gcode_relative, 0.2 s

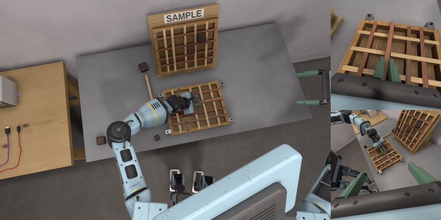R 531 -314 349, 5 82 -58, 100 -9 -3, 110. L 531 47 38, 28 -66 -70, -96 -26 -14, 11. Base. Camera 231 212 1113, 22 2 -98, 7 -100 0

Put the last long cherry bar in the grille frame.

T2 G91 G1 X-1.7 Y-0.4 Z-2.7 A0.0 B0.0 C0.0 S0.0
